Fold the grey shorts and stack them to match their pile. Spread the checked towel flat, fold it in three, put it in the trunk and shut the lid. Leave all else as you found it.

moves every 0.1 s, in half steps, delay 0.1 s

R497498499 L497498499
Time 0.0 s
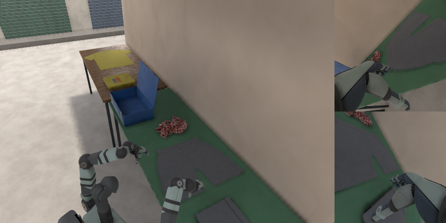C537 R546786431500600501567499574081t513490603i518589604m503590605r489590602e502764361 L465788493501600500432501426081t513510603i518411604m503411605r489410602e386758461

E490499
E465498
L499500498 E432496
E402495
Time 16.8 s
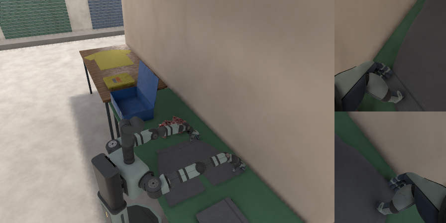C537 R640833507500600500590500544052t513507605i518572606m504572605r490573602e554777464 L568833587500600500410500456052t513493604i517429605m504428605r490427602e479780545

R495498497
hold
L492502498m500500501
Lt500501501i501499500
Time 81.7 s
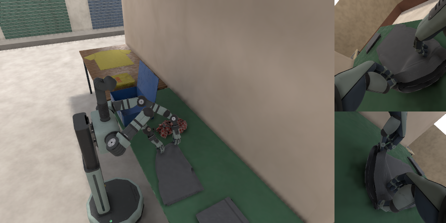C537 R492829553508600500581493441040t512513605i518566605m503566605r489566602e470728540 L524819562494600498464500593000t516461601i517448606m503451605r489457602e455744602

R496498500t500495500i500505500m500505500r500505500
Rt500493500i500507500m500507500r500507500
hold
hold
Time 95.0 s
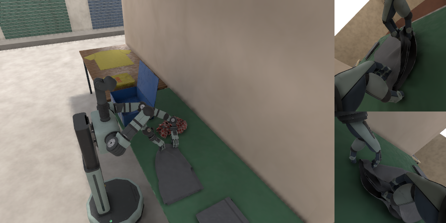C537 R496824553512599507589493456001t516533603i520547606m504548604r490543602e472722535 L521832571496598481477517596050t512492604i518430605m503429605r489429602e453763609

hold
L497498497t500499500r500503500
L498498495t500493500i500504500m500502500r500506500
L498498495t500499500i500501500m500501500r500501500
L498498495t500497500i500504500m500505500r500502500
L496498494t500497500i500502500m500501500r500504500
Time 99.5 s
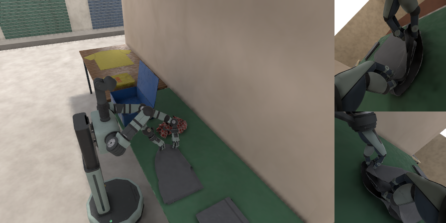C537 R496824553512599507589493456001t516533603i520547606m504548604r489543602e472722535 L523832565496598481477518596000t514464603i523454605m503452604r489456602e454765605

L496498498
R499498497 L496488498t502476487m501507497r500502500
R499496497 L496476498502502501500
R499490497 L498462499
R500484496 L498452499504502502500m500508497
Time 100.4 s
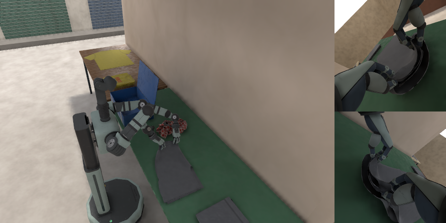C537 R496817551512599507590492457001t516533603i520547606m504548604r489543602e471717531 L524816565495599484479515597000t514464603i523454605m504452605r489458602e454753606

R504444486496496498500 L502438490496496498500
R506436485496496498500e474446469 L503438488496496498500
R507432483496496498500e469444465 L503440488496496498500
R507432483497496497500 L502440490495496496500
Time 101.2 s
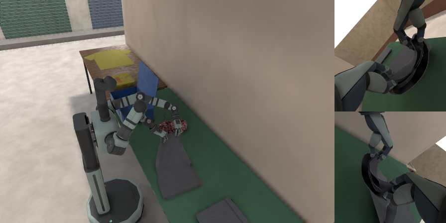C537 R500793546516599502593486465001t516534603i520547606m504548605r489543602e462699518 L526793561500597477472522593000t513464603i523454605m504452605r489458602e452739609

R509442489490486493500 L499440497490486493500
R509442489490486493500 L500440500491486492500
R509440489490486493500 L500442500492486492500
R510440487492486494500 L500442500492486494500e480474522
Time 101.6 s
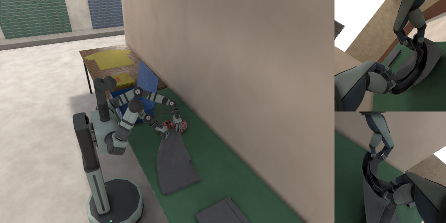C537 R503779543521598496595479478001t516534603i520547606m504548605r489543602e455692508 L526779561509595471463531588000t513463603i523454605m504452605r489458602e446728613

R509444489492488492500 L500446500492486494500e481480520
R509452489492488492500 L501452503492488494500
R506462492493490495500 L498460504493490495500
R505470493494492498500 L499468502495492496500
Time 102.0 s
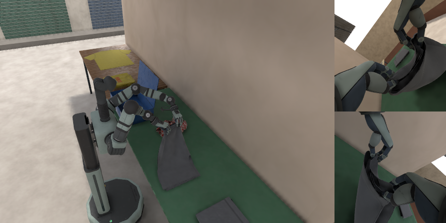C537 R505769541526596493596474488001t516534603i520547606m504548605r489543602e451688501 L527769561515593466456537582000t513463603i523454605m504452605r489458602e442724617

R502484496 L497482501497496497500
R499492497r500499500
Ri496482492
hold
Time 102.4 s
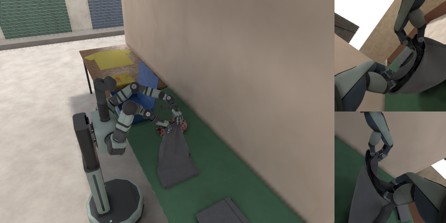C537 R506767540526596492596473489001t516534603i520547606m504548605r489542603e450688499 L527766561517592465455539581000t513463603i523454605m504452605r489458602e441722618

hold
hold
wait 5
R498494499e510498502 L498494499
R498482499e510486502 L498482499e505488498
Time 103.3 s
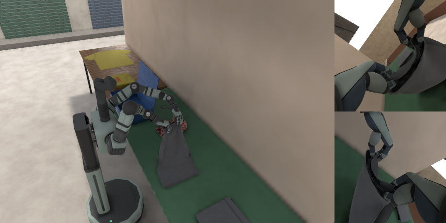C537 R506767540526596492596473489001t514534603i517547606m504548605r489542603e451688499 L527767561517592465455539581000t513463603i523454605m504452605r489458602e442722618

R498466499e507470503 L498466499e503472499
R496454498e502460501 L496452500e503460499
R496444500e499456497 L496442500e501456498
R496446500e500458500 L496448500e503460499
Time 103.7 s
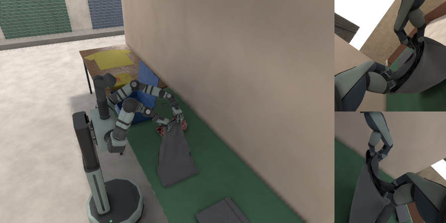C537 R506759540526596492596473489001t514534603i517547606m504548605r489542603e450680499 L527759561517592465455539581000t513463603i523454605m504452605r489458602e441714617

R496454498e504458502 L496454498e503462499
R498458499e505460504 L498458499e504462500
R498458499e505460504 L498458499e504462500
R498464499e508460508 L498464499e504464500
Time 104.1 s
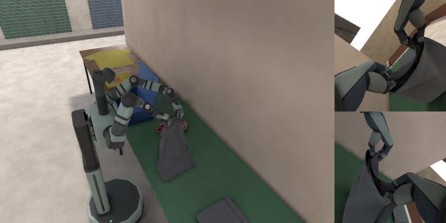C537 R506749541526596492596473489001t514534603i517547606m504548605r489542603e450670499 L527749561517592465455539581000t513463603i523454605m504452605r489458602e441705618

R496480498e509474510 L496478500e504478500
L496492500
hold
hold
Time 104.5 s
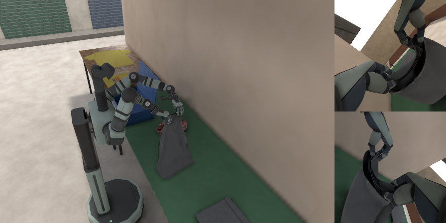C537 R506746540526596492596473489001t514534603i517547606m504548605r489542603e451667500 L527745561517592465456539581000t513463603i523454605m504452605r489458602e442701618

hold
hold
hold
R499488497499496497500 L496488500499496497500
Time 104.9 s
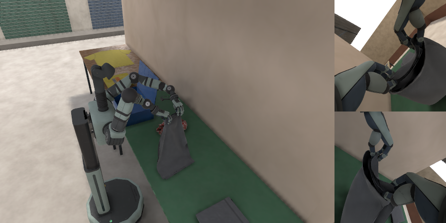C537 R506746540526596492596473489001t514534603i517547606m504548605r489542603e451667499 L527745561517592465455539581000t513463603i523454605m504452605r489458602e441701618

R502478496496492494500 L497478503497492497500
R505466493495488491500 L497468503496488494500
R506460492493484491500 L494462504493484491500
R508456491493482491500 L493458506494482489500
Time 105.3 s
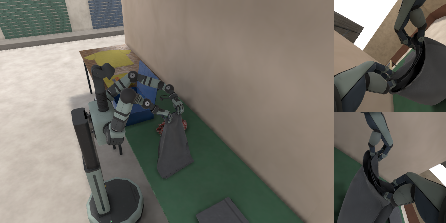C537 R507741540531595492595469497001t514534603i517547606m504548605r489542603e449665495 L527741562522591464451542577000t513463603i523454605m504452605r489458602e438697620

R510454491491480490500 L492456508492480488500
R511454494492480488500t502525487 L492456508492478488500
R512456497492478488500 L492458508492478488500
R510460498491478490500i499481491e514508456 L492460509491480490500
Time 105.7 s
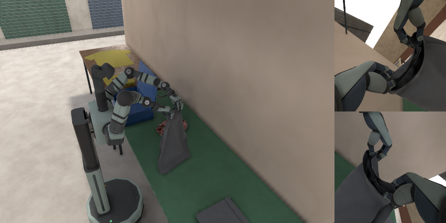C537 R510732538540591492591462512001t515535603i517548606m504548605r489542603e446664486 L527732563535586464445551566000t513463603i523454605m504452605r489458602e431690622

R509462499491478490500e526512454 L492460509491480490500
R508464501494478489500e523514456 L492464509496478490500
R508466501496478490500m500492496e524518454 L490466509498476490500
R507466503498478490500e532524450 L487466510498476490500
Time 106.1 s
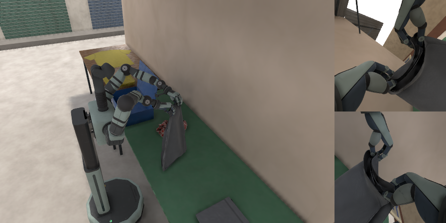C537 R513724539548588494585456529001t516534603i520547606m504548605r489542603e451667476 L526724566547581466439558554000t513463603i523455605m504452605r489458602e424685624

R507466505498476490500e539530449 L486466512498476490500
R510468507498476490500e538532451 L487468516499476491500
R512472507499476493500e531532457 L487470516499478491500
R511474511499476493500e531534459 L484472517498478490500
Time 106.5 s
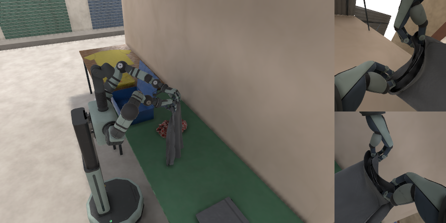C537 R516718540554584500577451542000t517534603i520547606m503547605r489542603e456672468 L524718568557578473435562544000t512463603i523455605m504452606r489458602e419681623

R510474513498476490500e535540463 L484474517498476490500
R508476512498476490500e538542466 L482476516499476491500
R511478511497476492500e536544467 L483476515499476491500
R511480511499476493500e528540470 L484480513499476493500
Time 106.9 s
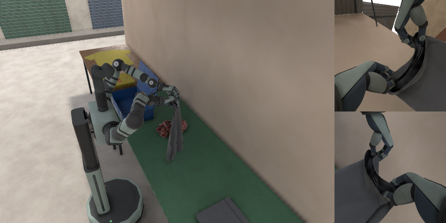C537 R519713542558581509565448555000t517535603i520547606m503547605r489542602e463680460 L522713572566573483433567531000t512463602i523455605m504452606r489458602e413677622

R511482511499476493500t500525487 L485482511499476493500
R510484513500476494500 L485484509500474496500
R509484515502474496500 L485484509502474496500
R509486515502474496500r500499500 L485486509502474496500
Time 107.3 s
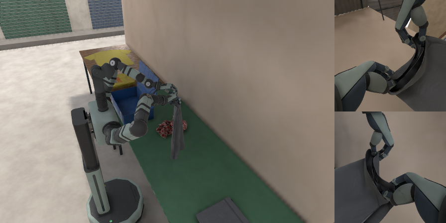C537 R522709546559578520550445567000t517535603i520547606m503547604r489542602e468689452 L519709575571570496431571517000t512463602i522455605m504452606r489458602e408671614

R511486515500474496500 L485486511502476496500e497484466
R510488517500474496500 L485488511502476496500e505490474
R510490517502474496500 L485490511502474496500e512498477
R510492517502476496500 L485492509502476494500e517502481
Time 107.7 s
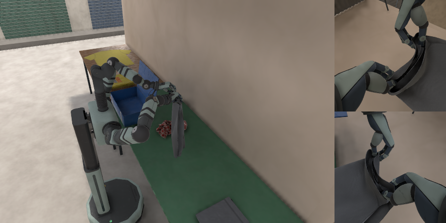C537 R525706549556577531535444575000t517535603i520548606m503547604r489541603e471694450 L517706577573568510432573505000t512463602i522455605m504452606r489458602e408668608

R509492515502480496500 L488492508502478494500e518504484
R505494513502484496500 L489494506502484496500
R502496510502488496500 L491496507501488498500
R500496506501492498500 L491498505500492500500
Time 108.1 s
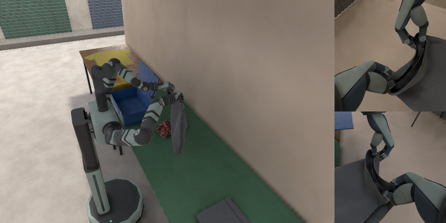C537 R527705552553575539524442578000t517535603i520548606m503547604r489541602e473697449 L515706579573566520433575497000t512462602i522455605m504452606r489458602e410669605

R497496503
hold
hold
hold
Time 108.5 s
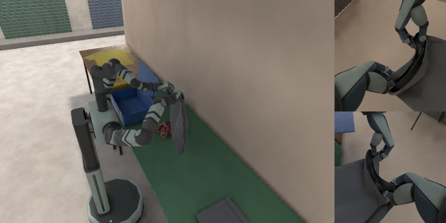C537 R528705552553575541521442579000t518535603i520548606m503547604r489541602e473697449 L515705579572566522434574494000t512462602i522455605m504452606r489458602e411668603

hold
R496498500
hold
hold
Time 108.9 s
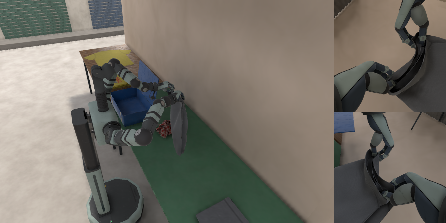C537 R528705552552575541521442579000t518535603i520548606m503547604r489541602e473697449 L515706579572566522433574494000t512462602i522455605m504452606r489458602e411668603

hold
hold
hold
hold
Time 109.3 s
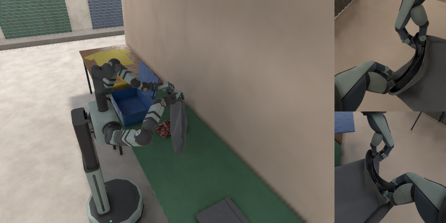C537 R528705552553575541521442579000t518535603i520548606m503547604r489541602e473697449 L515706579572566522433574494000t512462602i522455605m504452606r489458602e411668603

hold
hold
hold
hold
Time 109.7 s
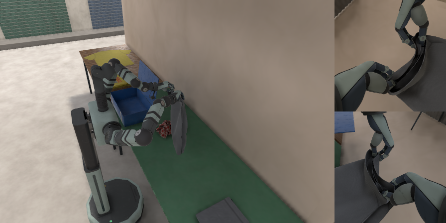C537 R528705552553575541521442579000t518535603i520548606m503547604r489541602e473697449 L515706579572566522433574494000t512462602i522455605m504452606r489458602e411668603

hold
hold
hold
hold
